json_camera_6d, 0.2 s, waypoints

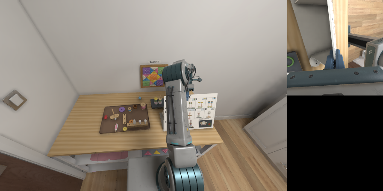R 329 27 781, 4 97 24, 6 24 -97, 3. Base. Camera 1562, 0 -72 -70
{"arm": {"position": [0.329, 0.027, 0.781], "rotation": [0.997, -0.053, 0.050, 0.061, 0.236, -0.970], "gripper": 0.003}, "base": [0.000, 0.000, 0.000]}

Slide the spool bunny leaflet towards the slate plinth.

{"arm": {"position": [0.327, 0.026, 0.782], "rotation": [0.997, -0.053, 0.050, 0.061, 0.232, -0.971], "gripper": 0.000}, "base": [0.000, 0.000, 0.000]}
